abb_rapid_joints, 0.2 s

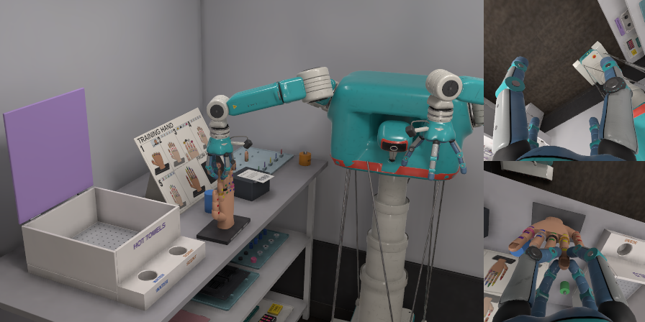R joints 114 7 126 101 74 73 136, 418 -480 205, 0 0 -100, 82 -57 0, 16, tips 0 -15 122, 14 0 123, 0 15 123, -15 0 123. L joints 102 46 -70 82 -73 101 -30, 489 147 349, 0 0 -100, 0 -100 0, 126, tips 0 73 123, 73 0 123, 0 -73 123, -73 0 123. Torso joints 459. Base. Camera 2021 205 921, -87 -33 -36, -36 93 0
T_ROB_R: MoveAbsJ [114.2,7.3,126.2,101.1,74.1,73.1,135.8], vmax, fine, tool0;
T_ROB_R: g_MoveTo 16.4;
T_ROB_R: Set_thumb [0.0,-15.2,122.5];
T_ROB_R: Set_index [14.1,0.0,123.0];
T_ROB_R: Set_middle [0.0,14.5,122.7];
T_ROB_R: Set_ring [-15.1,0.0,122.7];
T_ROB_L: MoveAbsJ [102.2,46.3,-70.2,82.5,-73.4,101.4,-29.8], vmax, fine, tool0;
T_ROB_L: g_MoveTo 126.1;
T_ROB_L: Set_thumb [0.0,72.7,123.1];
T_ROB_L: Set_index [72.8,0.0,123.1];
T_ROB_L: Set_middle [0.0,-72.8,123.1];
T_ROB_L: Set_ring [-72.8,0.0,123.1];
Set_torso [458.6];
Set_base [0.0,0.0,0.0];

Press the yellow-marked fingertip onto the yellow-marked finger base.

T_ROB_R: MoveAbsJ [114.1,7.4,126.2,101.0,74.1,73.1,135.8], vmax, fine, tool0;
T_ROB_R: g_MoveTo 16.6;
T_ROB_R: Set_thumb [0.0,-14.4,122.5];
T_ROB_R: Set_index [14.9,0.0,122.6];
T_ROB_R: Set_middle [0.0,15.3,122.3];
T_ROB_R: Set_ring [-15.8,0.0,122.2];
Set_base [0.1,0.0,0.0];
